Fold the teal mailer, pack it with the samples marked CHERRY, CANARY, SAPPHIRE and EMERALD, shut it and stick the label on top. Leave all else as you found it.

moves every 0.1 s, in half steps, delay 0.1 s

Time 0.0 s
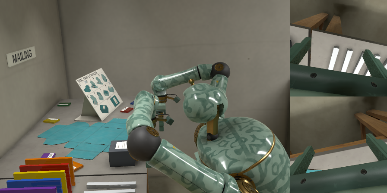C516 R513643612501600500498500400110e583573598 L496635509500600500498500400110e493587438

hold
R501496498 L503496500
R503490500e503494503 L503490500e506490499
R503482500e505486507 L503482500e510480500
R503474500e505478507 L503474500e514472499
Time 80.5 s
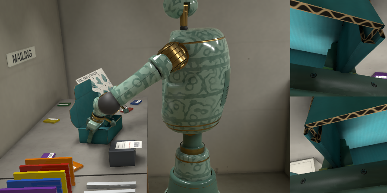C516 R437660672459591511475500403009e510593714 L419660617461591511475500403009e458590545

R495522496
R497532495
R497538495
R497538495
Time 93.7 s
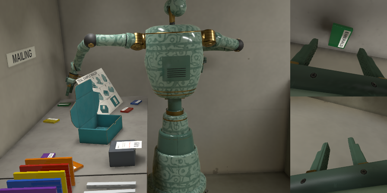C516 R606628865500598518409507459040e670569821 L351643803464593501496500400084e409542764

hold
L502498501
L497504500
L480528502500504500500
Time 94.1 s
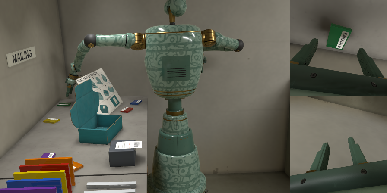C516 R606628865500598518409507459040e670569821 L350643802464593501497500400084e409543766

L463552503500508500500
L459560502500508500500
L463554503500506500500
L473546504
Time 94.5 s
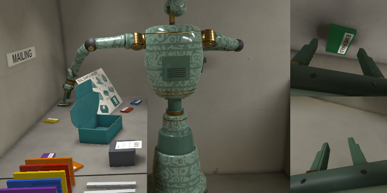C516 R606628865500598518409507459040e670569821 L343654803465594503493500400084e407550775

L482538503
L489522501
hold
hold
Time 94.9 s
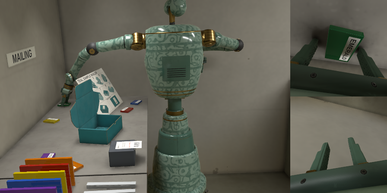C516 R606628865500598518409507459040e670569821 L340661803464593503492500400084e408558785

L501498498500500500466
hold
L500500500
hold
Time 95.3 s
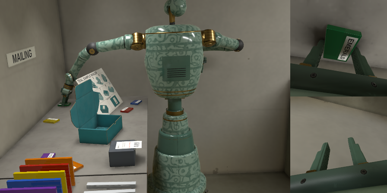C516 R606628865500598518409507459040e670569821 L340661803464593502492500400058e408558785

hold
L500500500502500501492
hold
hold
L500472500500500500500
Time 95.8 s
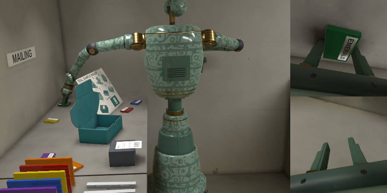C516 R606628865500598518409507459040e670569821 L340661803464593503492500400058e408558785

L503440503500502500500
Re501500498 L518418515501512498500e499440432
L536408532501524498500
L547410547500534500500
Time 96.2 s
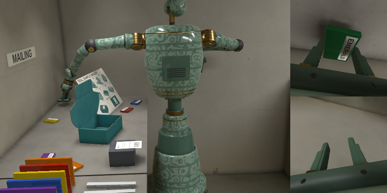C516 R606628865500598518409507459040e670569821 L341650805465593504488500401058e407550775

L556418554500540500500
L559424557501542498500
L564426558501544498500
L569430558501544498500
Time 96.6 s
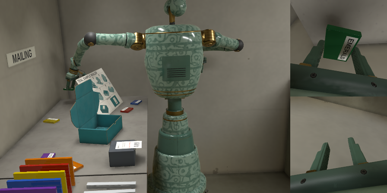C516 R606628865500598518409507459040e670569821 L353631816467593514461500408058e410539763

L572432557501542498500
L575436557500542497500
L576438558500544497500e506492487
L579440558501544498500e503500490
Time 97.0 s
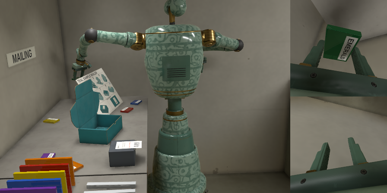C516 R606628865500598518409507459040e670569821 L370614830474593525431499428058e412533757

L579438558501544498500
L580440556500544497500
L582442558500544497500
L583442556500544497500
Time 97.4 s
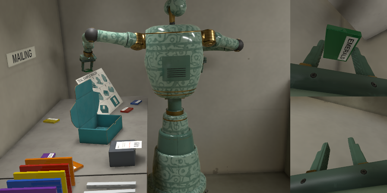C516 R606628865500598518409507459040e670569821 L385602841481593531413499450058e412533756

L585444555500542497500
L585444555501542498500
L585444555501542498500e487522541
L584444552501536498500e486526548
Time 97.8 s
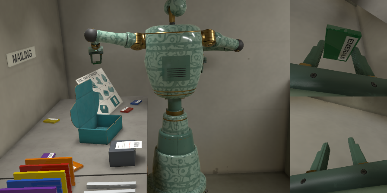C516 R606628865500598518409507459040e670569821 L403590853492593535402499481058e411534762

L584446549501528498500e487526559
L585448548
L581452544500504500500
L548470527
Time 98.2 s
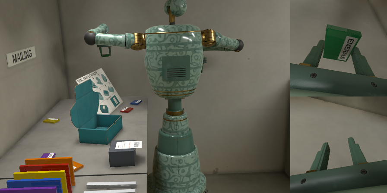C516 R606628865500598518409507459040e670569821 L424577865500593536400500501058e407542779

L516490508
hold
hold
hold
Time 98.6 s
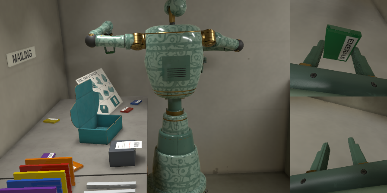C516 R606628865500598518409507459040e670569821 L428574867500593536400500501058e407544782

L500498500
B499500503
B496500512
B491501525
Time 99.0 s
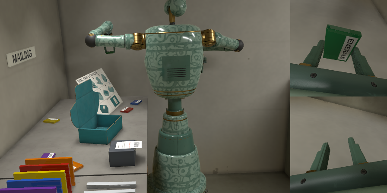C516 R605628866500598517409507458040e669569823 L427574866500593536400500500058e407544779

B486501537
B482501548
B478501558
L501498498 B476501566
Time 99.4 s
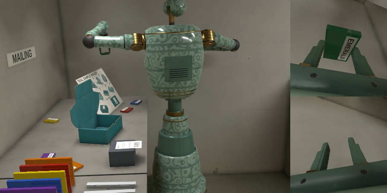C516 R592628865498598517415507447040e660569832 L416574844496593535401500488058e407544751

B474501571
B473501573
B472500575
B473500572
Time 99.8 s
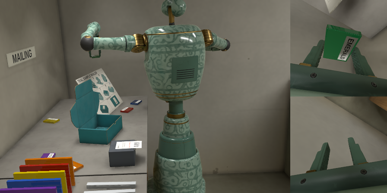C516 R570628862494598516429507430040e644569844 L402574802488593534406500467058e415544709

B475501568
B477501562
B480501553
B484501543
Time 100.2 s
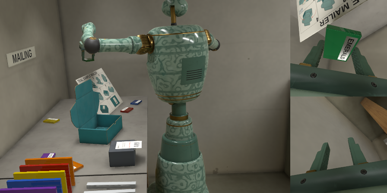C516 R554628855491598515443507418040e631569850 L399574766482593531413500450058e425544682

B489501531
B494500519
B497500508
B497502509
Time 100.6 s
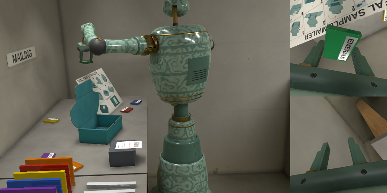C516 R545628850490598514451507413040e622569853 L400574745479593529419500441058e435544665

B495506520
B491509534
B487511545
B483513555
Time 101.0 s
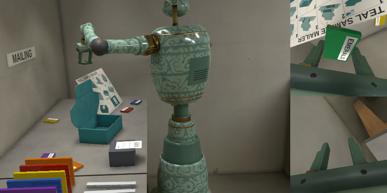C516 R536628845488598513458507409040e610569854 L400574730477593527424500435058e442544648

B481515564
B480516570
B479516573
B478517575
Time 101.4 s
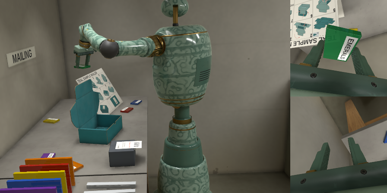C516 R518628831486598511474507404040e592569853 L403574694472593523436500423058e457544624

B478517573
B479516569
B481515563
B484513555
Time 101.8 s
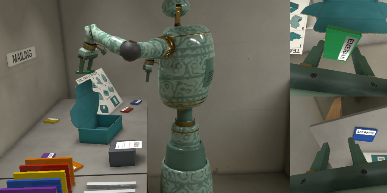C516 R496628806484598507499507400040e560569844 L419574645468593516457500410058e491544588

B487511545
B491508534
B494505522
hold
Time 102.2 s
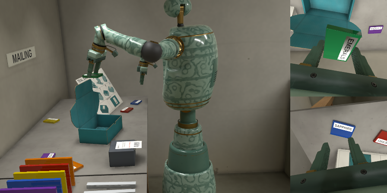C516 R488628791483598505512507401040e548569839 L432574622466593511469500405058e508544576

hold
hold
hold
hold
